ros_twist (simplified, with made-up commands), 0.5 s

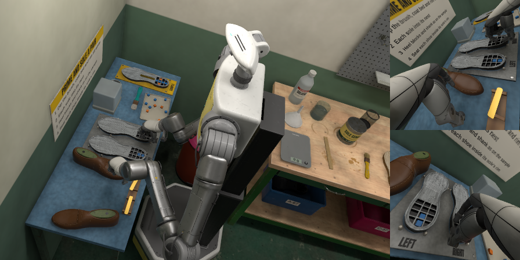R 336 -95 48, 0 1 -100, 96 -26 0, 4, tips 17 36 122, 18 65 124, 7 47 80, -11 44 71. L 392 173 103, -1 0 -100, -77 64 1, 45, tips 12 -9 132, 16 -93 134, 7 -47 80, -11 -43 71. Base. Camera 231 931 1439, -7 -64 -76, -95 -18 24

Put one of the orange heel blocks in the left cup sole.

right_twist: {linear: {x: -0.041, y: -0.221, z: -0.017}, angular: {x: 0.00, y: 0.00, z: -0.39}}
right_gripper: {position: 0.004}
right_thumb: {thumb_x: 0.000, thumb_y: 0.000, thumb_z: 0.000}
right_index: {index_x: 0.000, index_y: 0.000, index_z: 0.000}
right_middle: {middle_x: 0.000, middle_y: 0.000, middle_z: 0.000}
right_ring: {ring_x: 0.000, ring_y: 0.000, ring_z: 0.000}
left_twist: {linear: {x: 0.000, y: -0.001, z: 0.000}, angular: {x: 0.00, y: 0.00, z: 0.00}}
left_gripper: {position: 0.045}
left_thumb: {thumb_x: 0.000, thumb_y: 0.000, thumb_z: 0.000}
left_index: {index_x: 0.000, index_y: 0.000, index_z: 0.000}
left_middle: {middle_x: 0.000, middle_y: 0.000, middle_z: 0.000}
left_ring: {ring_x: 0.000, ring_y: 0.000, ring_z: 0.000}
cmd_vel: {linear: {x: 0.000, y: 0.000}, angular: {z: 0.000}}
